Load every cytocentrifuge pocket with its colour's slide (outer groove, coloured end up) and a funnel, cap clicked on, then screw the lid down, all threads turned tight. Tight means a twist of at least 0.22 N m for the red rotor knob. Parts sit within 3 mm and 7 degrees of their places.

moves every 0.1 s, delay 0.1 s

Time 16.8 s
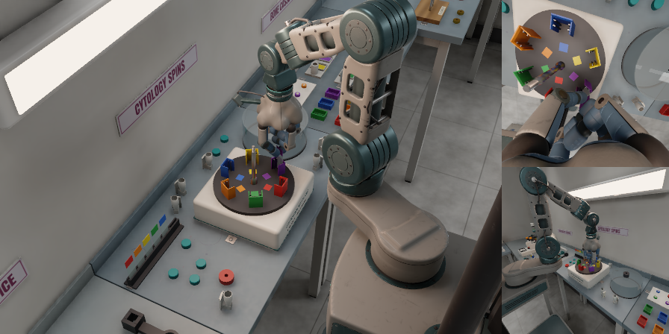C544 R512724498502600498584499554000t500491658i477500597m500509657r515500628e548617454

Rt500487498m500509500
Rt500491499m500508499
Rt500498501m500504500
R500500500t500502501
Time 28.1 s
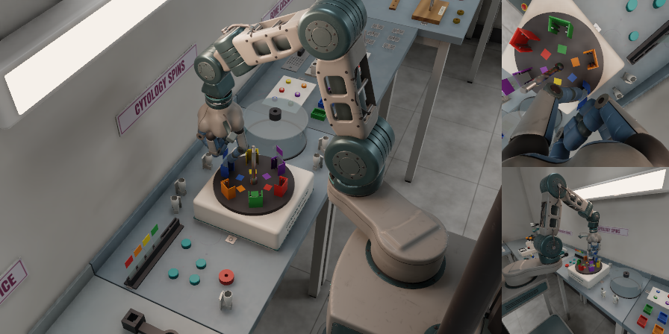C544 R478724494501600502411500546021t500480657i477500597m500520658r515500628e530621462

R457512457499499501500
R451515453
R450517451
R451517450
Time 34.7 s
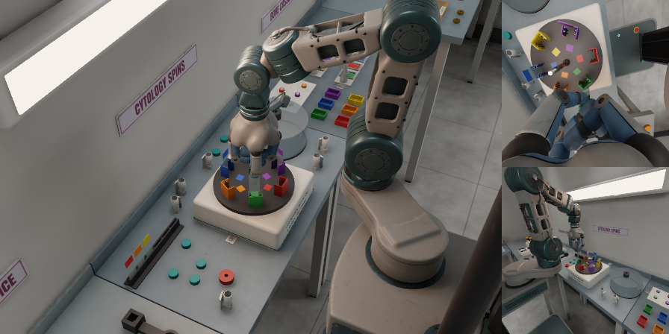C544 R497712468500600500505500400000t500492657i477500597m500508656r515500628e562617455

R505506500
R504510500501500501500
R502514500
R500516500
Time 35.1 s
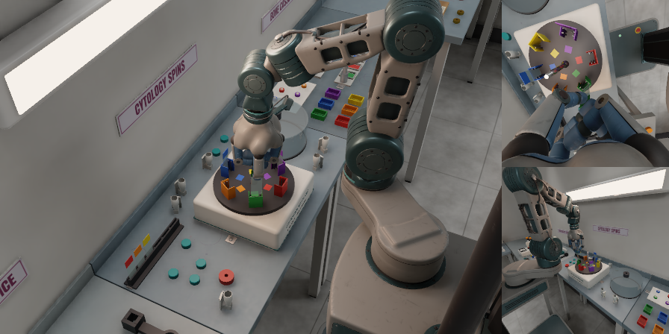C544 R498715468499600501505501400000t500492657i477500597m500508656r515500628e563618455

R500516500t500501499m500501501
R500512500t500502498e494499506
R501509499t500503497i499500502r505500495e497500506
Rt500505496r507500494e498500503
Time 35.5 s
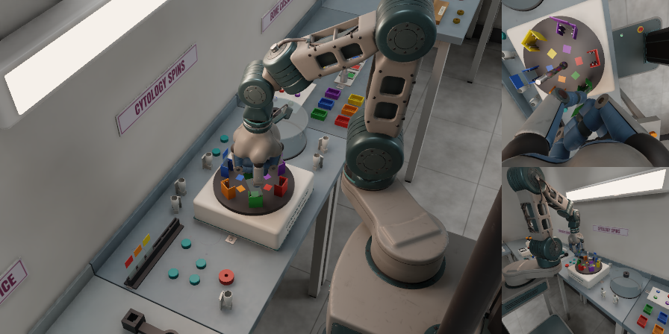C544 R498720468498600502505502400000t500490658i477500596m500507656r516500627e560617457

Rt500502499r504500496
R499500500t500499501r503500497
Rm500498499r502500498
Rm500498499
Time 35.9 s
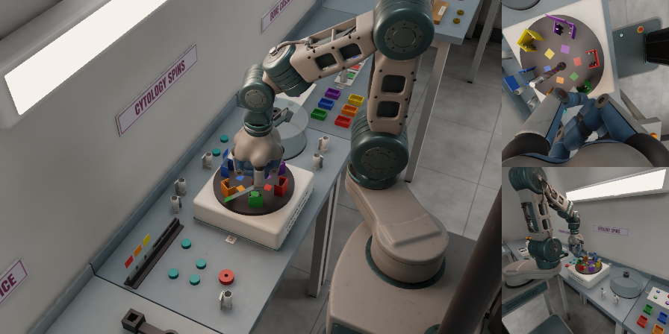C544 R498722468499600502505502400000t500493656i478500596m500509657r516500627e559617457

Rt500500501
hold
hold
Rt500496501m500502500
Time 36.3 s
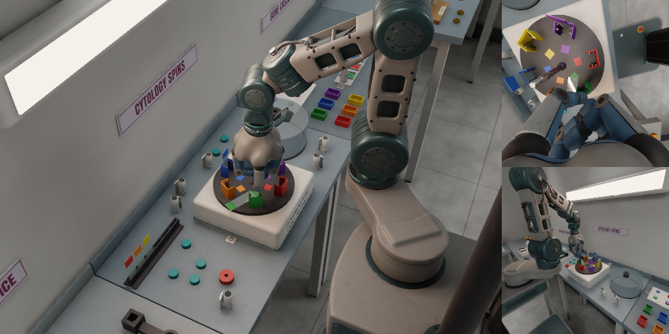C544 R498722468499600501505502400000t500492657i477500596m500509657r516500628e559617457

hold
hold
Rt500499500
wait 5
R499496501500504500500
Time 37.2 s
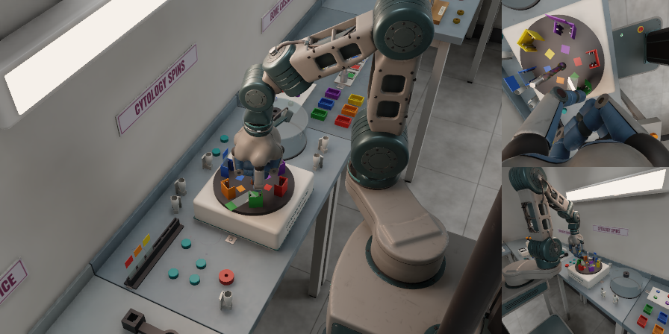C544 R498722468499600501505502400004t500488658i477500596m500511657r516500628e559617457

R497493501500509500500
R492494503500522498500
R487498505499534497500
R482506506498543497500
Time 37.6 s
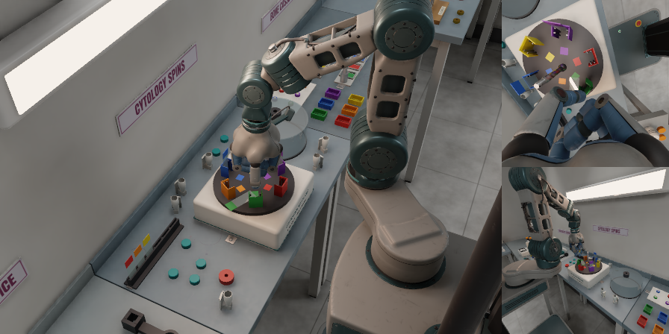C544 R497720469500600502489502401004t500488658i477500596m500511657r516500628e558617457

R483515507497547496500
R485523506497542497500
R488526505498533498500
R494520503499519500500
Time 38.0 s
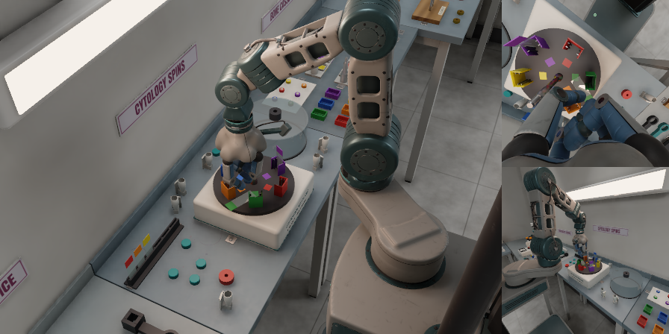C544 R491724471504600497438501422004t500488658i477500596m500511657r516500628e544618459

R498512501500508500500
R500511500
R500513500
R500512500
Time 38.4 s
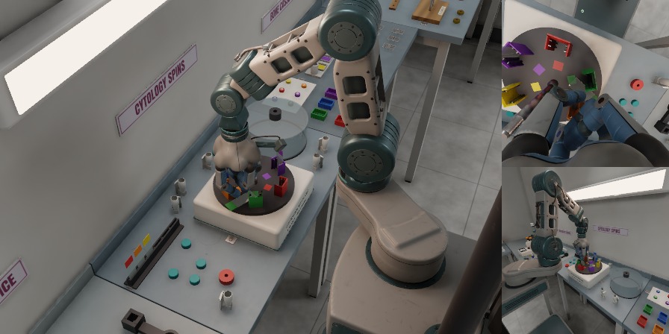C544 R488731472505600495421501439004t500488658i477500596m500511657r516500628e537620460

R500509500
R500506500
R500504500
hold
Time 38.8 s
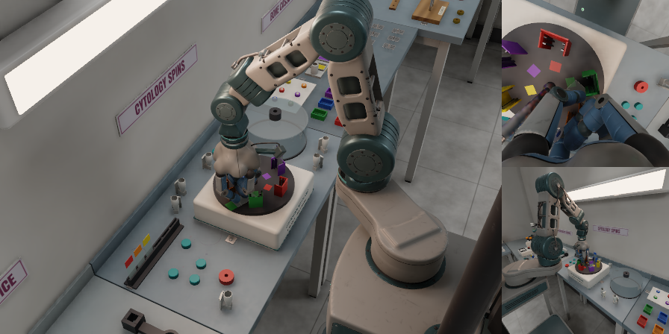C544 R488736472505600495421501439004t500488658i477500596m500511657r516500628e534620461

hold
R500501500
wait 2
R499500499m500501501
Rm500502501
R498500498500499500500t500500501
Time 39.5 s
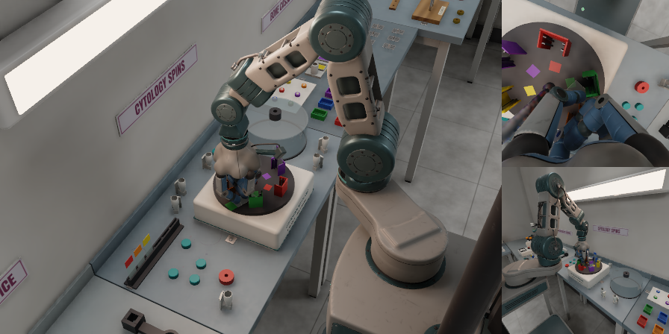C544 R488737472505600495421501439003t500488657i477500596m500511657r516500628e534620461

R497501497500498500500m500503501
R496501496500496500500
R495501495500495500500t500499499m500502501
R495501495500494500500m500501501
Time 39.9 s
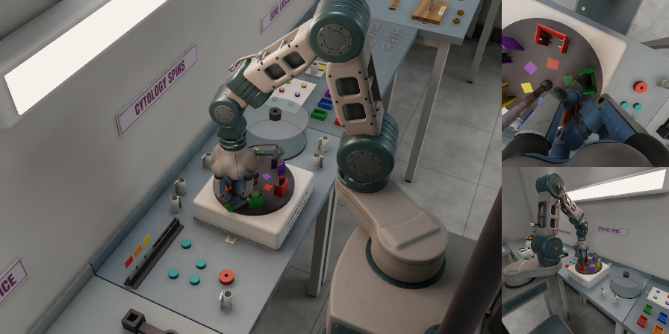C544 R487737471505600495423501437004t500489658i477500596m500512658r516500628e533621461

R495501495500493500500m500500501
R495501495500493500500
R496500496500493500500
R497500497500494500500t500500501m500504502
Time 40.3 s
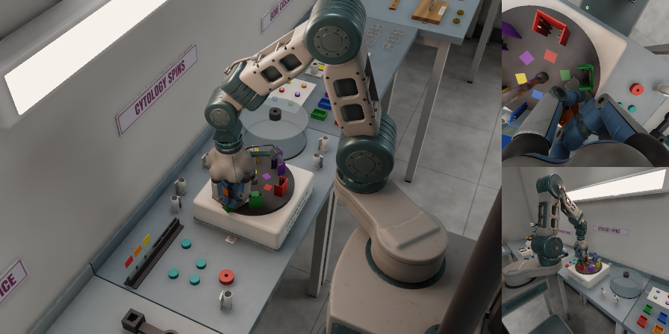C544 R485737469505600496428501431003t500488657i477500596m500510657r516500628e531621460

R497501497500496500500m500505502
R498501498500497500500m500506501
Rt500501500m500507501
hold
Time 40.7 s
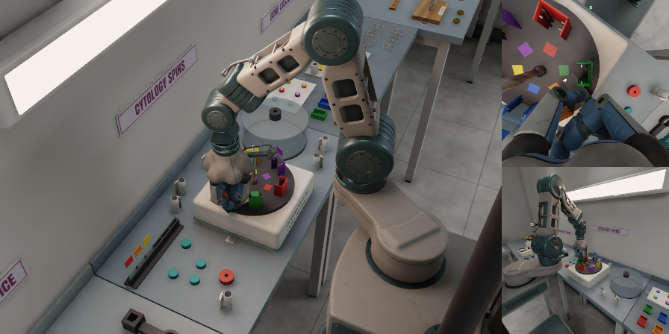C544 R484737467505600496434501425004t500488658i477500596m500511658r516500628e530621459

R500500500
R500498500t500500499m500501501
R500494500m500497500
R500489500t500499500m500495500
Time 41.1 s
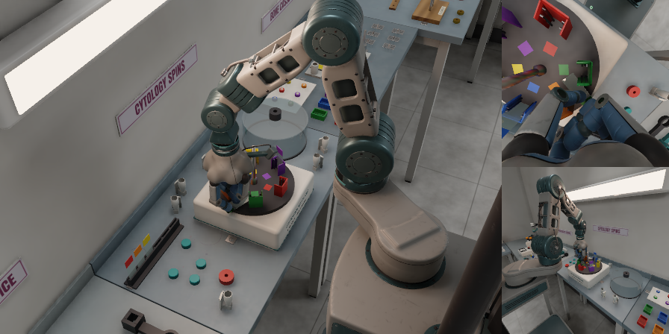C544 R484736467505600496434501425008t500489657i477500596m500516658r516500628e531621459

R500486500m500496499
R500487500t500500501
R500490501
hold
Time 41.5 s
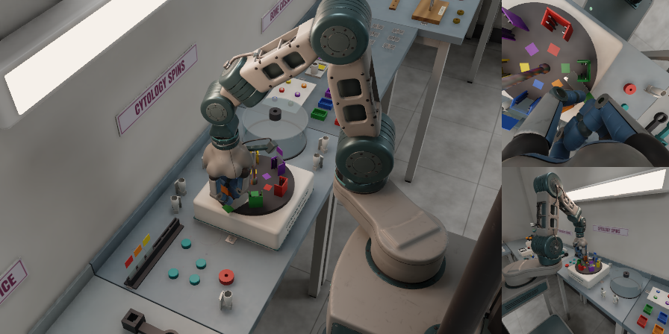C544 R484732467505600496434501425005t500488657i477500596m500512658r516500628e534620458

R500499500
hold
hold
hold
Rt500487498m500509500
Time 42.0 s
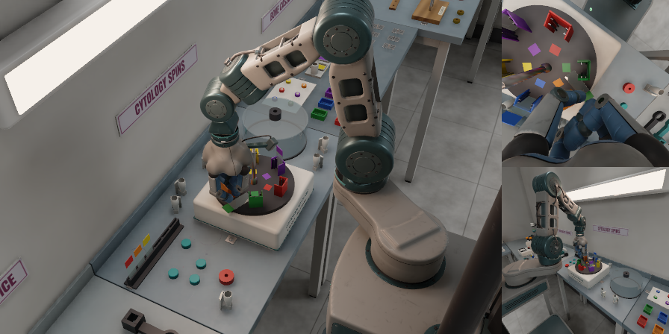C544 R484730467505600496434501425004t500489658i477500596m500511657r516500628e535620458

hold
Rt500485499m500509500
Rt500484501m500509499
Rm500509499
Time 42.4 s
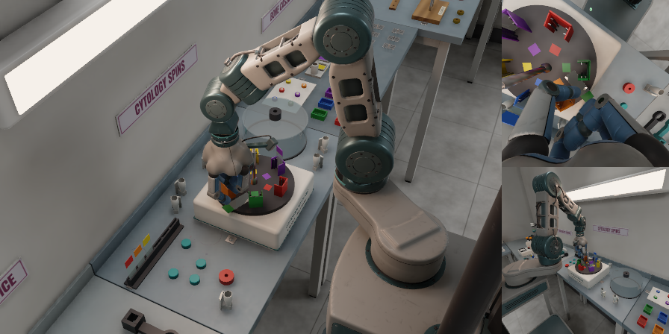C544 R484730467505600496434501425028t500474656i477500596m500520657r516500628e535620458

Rm500510500
Rm500512501
hold
hold
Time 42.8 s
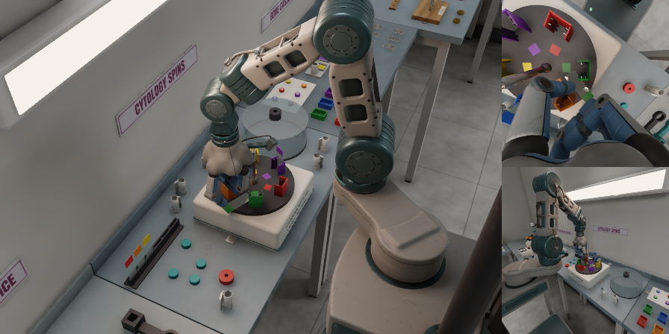C544 R484730467505600496434501425048t500464657i477500596m500531657r516500628e535620458

Rm500503500
hold
hold
R502499502499502500500
R505499505498504500500
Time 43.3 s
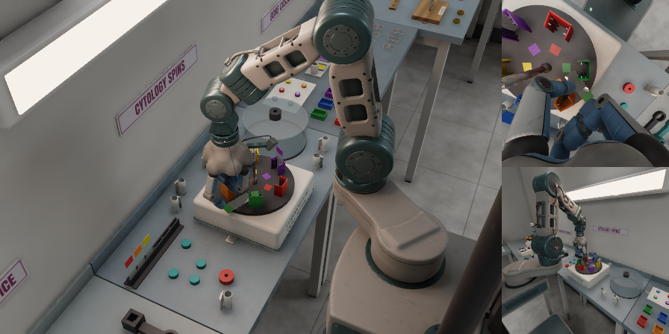C544 R484730467505600496434501425054t500463657i477500596m500537658r516500628e535620458

R506500506498505500500
R506502506498506501500
R505504505498506501500
R506505506498506500500
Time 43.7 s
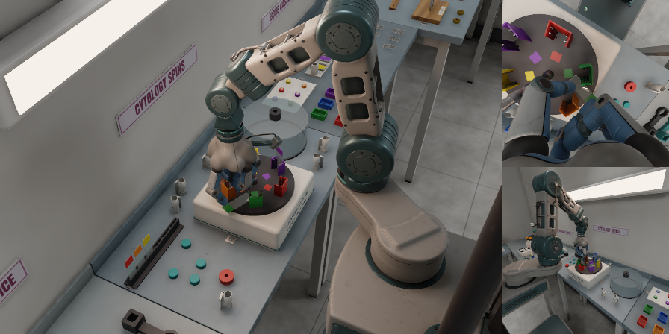C544 R486731470504600493428498430054t500463657i477500596m500537658r516500628e537619460

R506509506498506500500
R506512505498505500500
R504511503498503500500
R501508501
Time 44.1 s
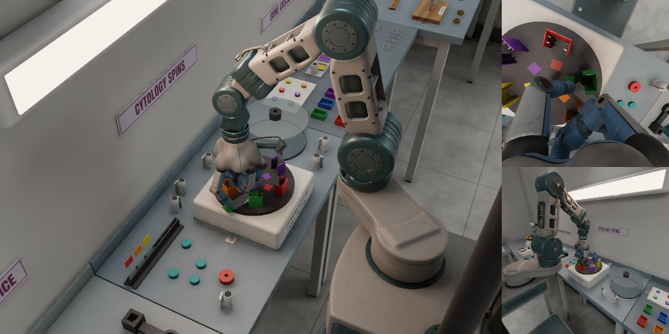C544 R488734472504599490423496436054t500463657i477500596m500537658r516500628e536620462

R500506500
R500504500
hold
hold
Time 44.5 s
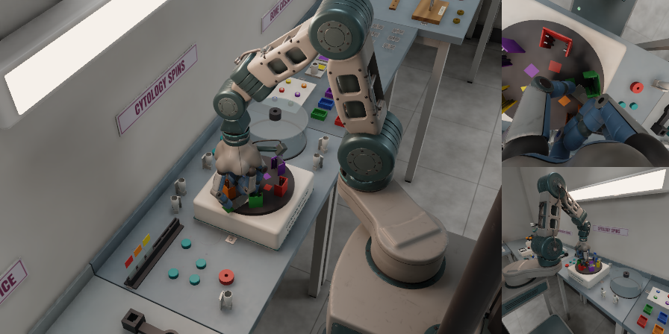C544 R488737472503599489423496437054t500464657i477500596m500537658r516500628e534621463

Rt500499501
Rt500498501
hold
Rt500497501
R500501500
R499501500t500496501
R498501499
R497501498
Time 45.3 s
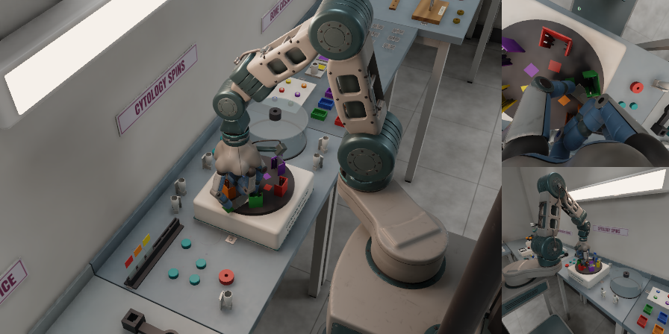C544 R488737472504599489423496437055t500463658i477500596m500537658r516500628e534621463

R496501497t500498500
R495501496t500501500
R494501495t500505499
R494501495t500508498
